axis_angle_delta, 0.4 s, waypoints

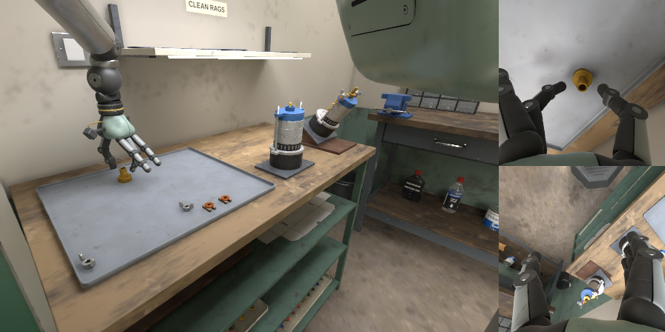R 449 -183 362, 0 0 -100, 0 100 0, 126, tips 0 -75 145, 23 74 147, 0 74 147, -23 74 147. L 504 567 53, -1 0 -100, 29 96 -1, 49, tips 0 34 145, 23 -102 129, 0 -32 146, -23 -102 129. Base. Camera -153 219 343, 92 -2 -40, -2 -100 2

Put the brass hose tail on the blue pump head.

right position: 0.0 0.0 0.0; rotation: 0.67 -0.74 -0.03 0.1
left position: 0.1 0.0 -3.2; gripper: 4.9; thumb: 0.0 0.0 0.0; index: 0.0 0.0 0.1; middle: 0.0 0.0 0.0; ring: 0.0 0.0 0.0
base: 0.0 0.0 0.0
